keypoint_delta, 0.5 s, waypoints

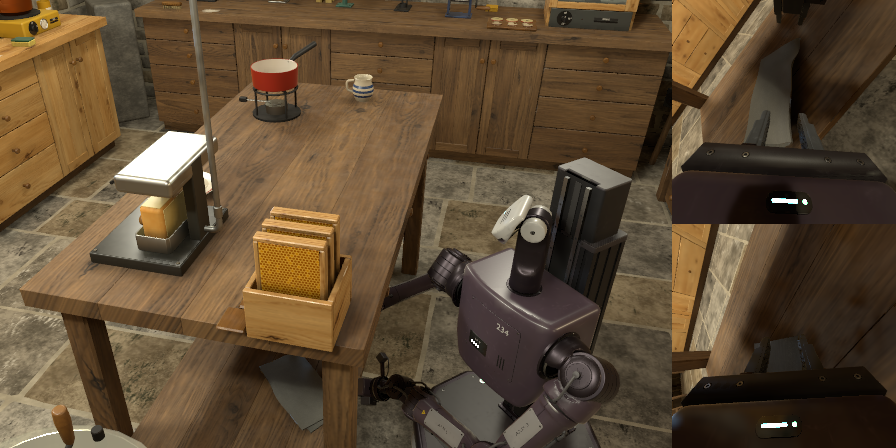R -107 1385 1511, -73 66 20, 67 62 41, 39. L 24 1386 1292, -74 51 45, 67 62 40, 39. Camera 1681, 0 53 85, 100 0 0

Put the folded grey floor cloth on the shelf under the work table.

R466499478499500500499500500 L465498479
